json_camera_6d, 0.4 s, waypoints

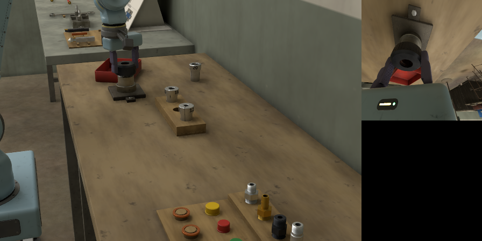R -174 -142 1433, 1 93 37, -76 25 -60, 57. Camera 489, -1 -93 -38
{"arm": {"position": [-0.174, -0.142, 1.433], "rotation": [0.649, 0.279, -0.708, -0.760, 0.251, -0.599], "gripper": 0.057}}

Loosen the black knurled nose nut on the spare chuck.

{"arm": {"position": [-0.155, -0.139, 1.424], "rotation": [0.995, 0.027, -0.100, -0.103, 0.368, -0.924], "gripper": 0.047}}
